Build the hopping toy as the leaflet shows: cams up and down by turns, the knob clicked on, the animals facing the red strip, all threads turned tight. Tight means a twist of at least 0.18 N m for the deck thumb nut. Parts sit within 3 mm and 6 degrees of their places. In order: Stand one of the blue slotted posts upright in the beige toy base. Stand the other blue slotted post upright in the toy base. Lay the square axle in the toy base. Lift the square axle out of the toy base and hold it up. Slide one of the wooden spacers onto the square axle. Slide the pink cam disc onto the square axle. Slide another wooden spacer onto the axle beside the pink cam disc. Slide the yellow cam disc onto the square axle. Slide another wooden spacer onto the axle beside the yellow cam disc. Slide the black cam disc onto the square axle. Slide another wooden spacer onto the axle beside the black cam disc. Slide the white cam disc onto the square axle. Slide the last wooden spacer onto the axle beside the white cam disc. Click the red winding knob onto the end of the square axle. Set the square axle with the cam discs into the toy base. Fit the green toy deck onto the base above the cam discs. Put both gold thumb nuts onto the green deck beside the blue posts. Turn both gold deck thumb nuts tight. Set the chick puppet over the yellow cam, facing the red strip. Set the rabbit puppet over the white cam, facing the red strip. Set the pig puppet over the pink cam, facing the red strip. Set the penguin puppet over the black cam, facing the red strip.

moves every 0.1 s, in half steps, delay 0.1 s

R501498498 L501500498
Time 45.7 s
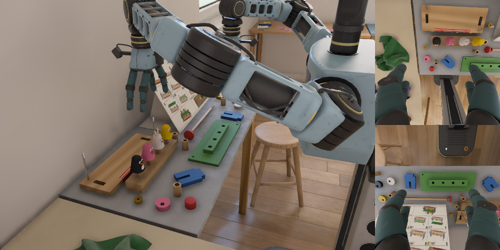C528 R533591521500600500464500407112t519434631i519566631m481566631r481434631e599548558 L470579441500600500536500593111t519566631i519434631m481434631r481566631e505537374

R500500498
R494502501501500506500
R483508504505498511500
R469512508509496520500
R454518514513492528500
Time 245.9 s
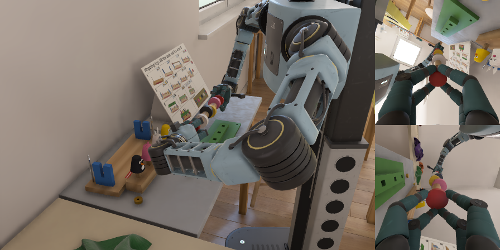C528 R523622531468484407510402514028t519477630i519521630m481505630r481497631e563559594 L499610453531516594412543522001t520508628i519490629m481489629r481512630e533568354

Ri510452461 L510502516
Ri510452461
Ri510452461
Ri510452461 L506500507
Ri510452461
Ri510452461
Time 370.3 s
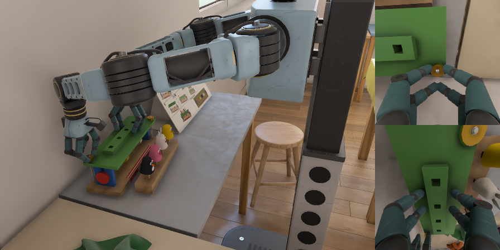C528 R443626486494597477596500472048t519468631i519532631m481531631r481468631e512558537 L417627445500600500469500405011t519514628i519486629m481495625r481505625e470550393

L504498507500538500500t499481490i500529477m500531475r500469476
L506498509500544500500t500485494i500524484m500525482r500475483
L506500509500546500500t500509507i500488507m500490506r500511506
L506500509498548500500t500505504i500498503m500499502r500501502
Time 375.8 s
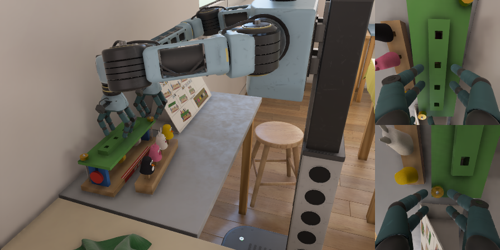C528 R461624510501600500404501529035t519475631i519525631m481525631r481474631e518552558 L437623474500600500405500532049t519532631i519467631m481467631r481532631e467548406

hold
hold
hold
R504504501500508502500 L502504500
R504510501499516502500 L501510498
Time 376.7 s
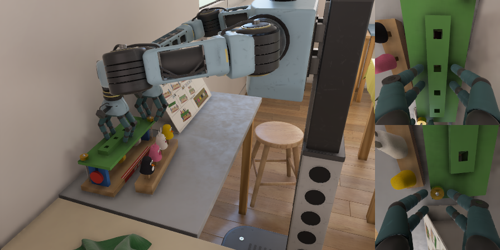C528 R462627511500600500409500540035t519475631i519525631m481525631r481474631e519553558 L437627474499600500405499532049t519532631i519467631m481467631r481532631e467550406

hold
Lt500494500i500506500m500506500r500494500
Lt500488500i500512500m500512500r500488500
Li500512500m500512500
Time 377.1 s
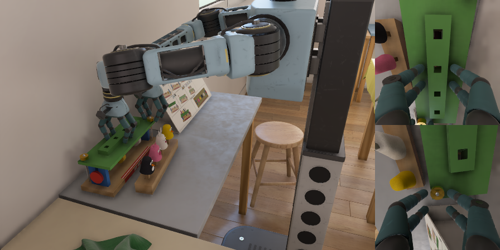C528 R462627511500600500409500542035t519475631i519526631m481525631r481474631e519554559 L437627474499600500405499532043t519529632i519470631m481469631r481530631e467550406

Lt500485495i500522493m500523493r500477493
L504500499t500473487i500539479m500539479r500461478
Lt500466480i500547467m500548467r500452466
L504500499500498500500t499467482i500546469m500546469r500454468
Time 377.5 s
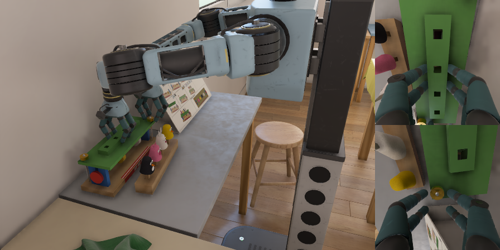C528 R462627511500600500409500542035t519475631i519526631m481525631r481474631e519554558 L437627474500600500405500532029t519523630i519477631m481477631r481523631e467550406

L504502499t499466482i500547467m500547467r500452466
L504504499t500466481i500548465m500548465r500452464
L504508501t500465480m500549464
L504510501
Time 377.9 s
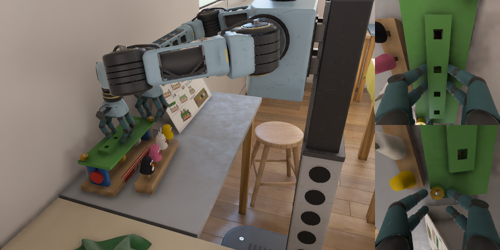C528 R462627511500600500409500542035t519475631i519526631m481525631r481474631e519553559 L437627474500600500405500532028t519522630i519478630m481477631r481522631e467550406

hold
hold
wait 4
R500500500500502500500
hold
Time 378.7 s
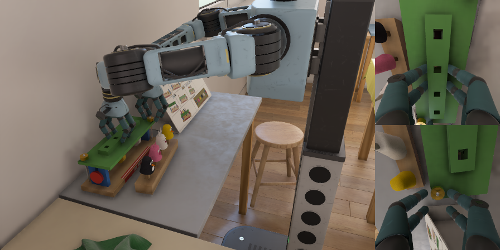C528 R462627511500600500409500542035t519475631i519526631m481525631r481474631e519554558 L437627474500600500405500532028t519522630i519478630m481477631r481522631e467550406

hold
hold
Rt500511500i500489501m500489501r500512500
Rt500510497i500486497m500487497r500515496
R502500501t500523490i500466484m500467485r500534484
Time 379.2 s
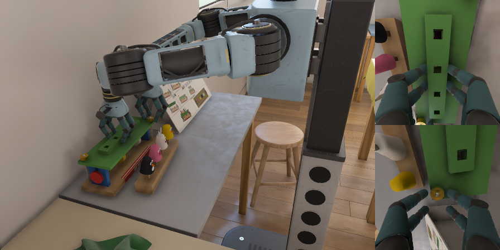C528 R462627510500600500410500543031t519477632i519524631m481523631r481476631e519554558 L437627474500600500405500532028t519522630i519478630m481477631r481522631e467550406

Rt500533480i500455467m500457468r500543468
R502498501500510500500t500535478i500453462m500463468r500537468
R506498500500524500500t500535479i500453462m500467472r500533472
R509498504500538500500m500467472 L504510499
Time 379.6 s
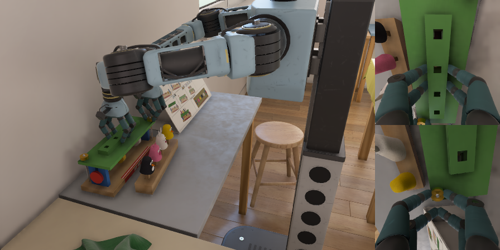C528 R461627510500600500410500544017t519484629i519517630m481505625r481496625e518554558 L437627474500600501405500532028t519522630i519478630m481477631r481522631e467550406

R509498504500546500500i500453461
R511498503500550500500t499532480
R511498503500550500500
R511498501500550498500 Lt500466481i500548464
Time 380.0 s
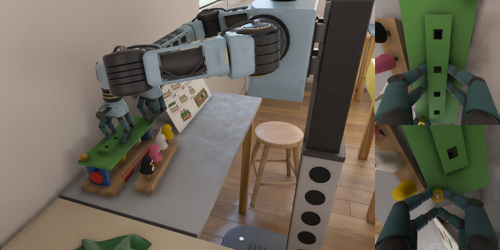C528 R462627509500600500424500565016t519485629i519517630m481505625r481496625e519554558 L437627474500600501405500532028t519522630i519478630m481477631r481522631e467550406

R511498501500550498500
R511498501500550498500
R513498501500550500500
R511498501500542500500
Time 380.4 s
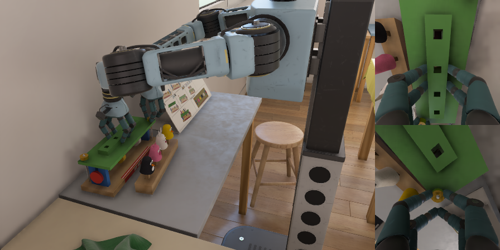C528 R463627508500600500445500584016t518485629i519517630m481505625r481496625e519554558 L437627474500600501405500532028t519522630i519478630m481477631r481522631e467550406

hold
R507498504
hold
hold
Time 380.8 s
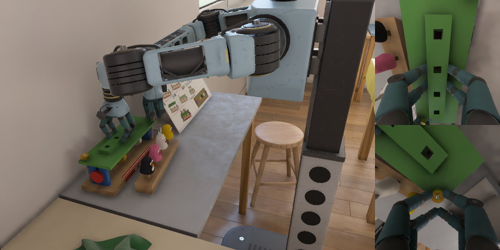C528 R464627508500600500461500592015t518485629i519516630m481505625r481496625e519555558 L437627474500600501405500532028t519522630i519478630m481477631r481522630e467550406

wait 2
Rt501525487i500462474m500473480r500526480
Rt500509497i500485494m500490495r500510495
Rt500499500i500502500m500501500r500499500
Rt500497500i500504500m500503500r500497500
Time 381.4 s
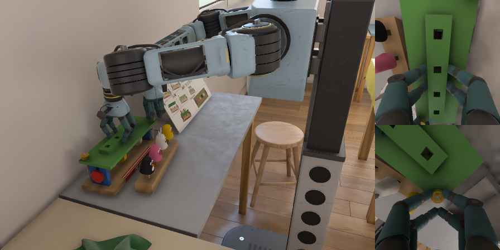C528 R464627508500600500461500592016t518484629i519516630m481506626r481495626e519555558 L438627474500600501405500533028t518522630i519478630m481477631r481522630e467550407

Rt500496500i500505500m500504500r500496500
Rt500494501i500506501m500511503r500488503
Rt500493501i500505501m500513504r500486504
Rt500495501m500512504r500487504
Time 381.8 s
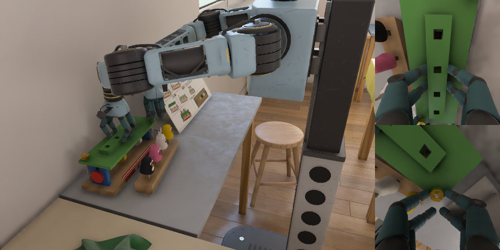C528 R464627508500600500462500592029t518477630i519522631m481514628r481487627e519555559 L438627474500600500405500532028t518522630i519478630m481477631r481522630e467551407

Rt500499501m500508503r500491503
R500500500500490500500m500505501
R499500502500478500500i500501500r500497501
R499500504500468500500m500502500
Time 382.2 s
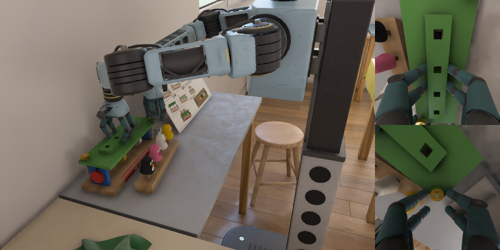C528 R464627508500600500459500591033t518475631i519524631m481523631r481477631e519555559 L437627474500600500405500532028t519522630i519478630m481477631r481522630e467550406

R499500504500468500500
R499500502500478500500r500499500
hold
R500500500
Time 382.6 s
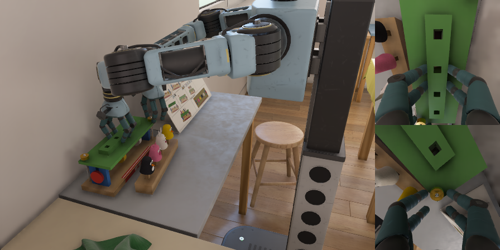C528 R464627509500600500444500583034t518475631i519525631m481524631r481476631e519554559 L437627474500600500405500532028t519522630i519478630m481477631r481522630e467550406

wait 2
R502500501502496500500
R504500501502492500500
Lt500466482i499548464m499549463r499452464
hold
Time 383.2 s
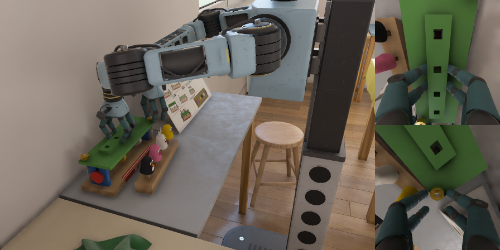C528 R464627509500600500442500582034t518475631i519525631m481525631r481475631e519554559 L437627474500600500405500532028t519522630i519478630m481477631r481522630e467550406

hold
Rt500505500i500495500m500496500r500505500
hold
Rt500506500i500495500m500496500
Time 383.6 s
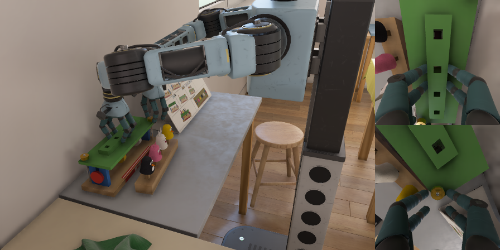C528 R464627509500600501441500581029t518478631i519523631m481523631r481477631e519554559 L437627474500600500405500532028t519522630i519478630m481477631r481522630e467550406

Rt500506500i500495500m500496500r500505500
Rt500503500i500495500m500496500r500505500
Rt500500499i500499500m500496500
Ri500500499m500496500r500505500
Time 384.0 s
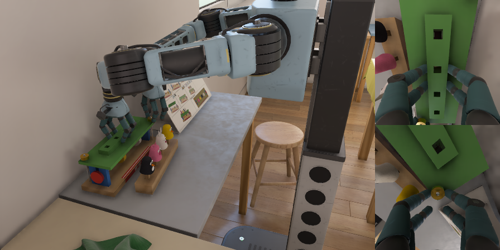C528 R464627509500600501441499581023t518481632i519520632m481518631r481483631e519554559 L437627474500600500405500532028t519522630i519478630m481477631r481522630e467550406

Rm500496500r500505500
Rm500496500
Rm500496500r500505500
Rt501500500i500501500m500496500r500505500
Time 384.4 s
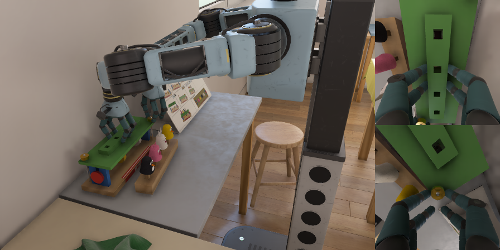C528 R464627509500600501441500581025t518480631i519521631m481514631r481488631e519554559 L437627474500600500405500532028t519522630i519478630m481477631r481522630e467550406

Rm500496500
Rm500496500r500505500
Rm500496500r500504500
Rm500496500
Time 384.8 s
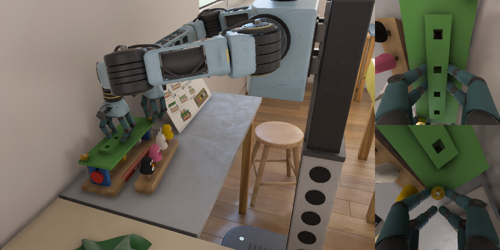C528 R464627509500600501441500581025t519480631i519522631m481509631r481493631e519554559 L437627474500600500405500532028t519522630i519478630m481477631r481522630e467550406

Rm500496500r500502500
Rt499506498i500490497m500491496r500510495
Rt499521491i500469486m500471481r500530480
Rt500532481i500455469m500458462r500543460
Rt500534478i500452462m500456455r500544453
Rt500533479
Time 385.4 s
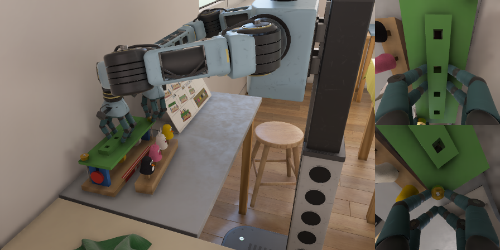C528 R464627509500600501441500581018t518484629i519518630m481506630r481496630e519554559 L437627474500600500405500532028t519522630i519478630m481477631r481522630e467550406

R499498496500512500500t500531481i500454463r500543454 Li499548464m499549463r499452464
R499498494500524500500 Li499548464m499549463r499451463
R499498494498522500500
R499498494
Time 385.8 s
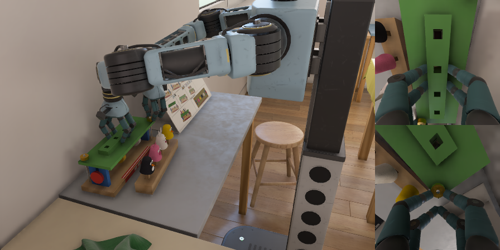C528 R465628510501600501446499584014t518486628i519516630m481506630r481497630e519554559 L437627474500600500405500531028t519522630i519478630m481478630r481522631e467550406

hold
L504510501
hold
Rt501523488i499462475m500463470r500537469
Rt500508497i500485494m500485492r500515492 L504514501
Rt500499500i500501500m500501500r500499500 L504518501
Rt500497500i500503500m500503500r500497500 Lt500465480m500548464
